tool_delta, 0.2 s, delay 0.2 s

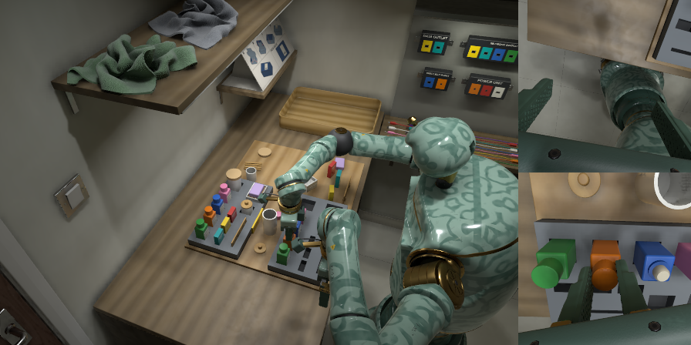R 67 949 766, 1 100 0, 12 0 99, 26. L 149 827 513, 0 100 0, 37 0 93, 110. Base. Camera 1058, -2 67 74, 100 3 0

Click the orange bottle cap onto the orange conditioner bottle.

R500499512500500500491 L500500500 B500500500
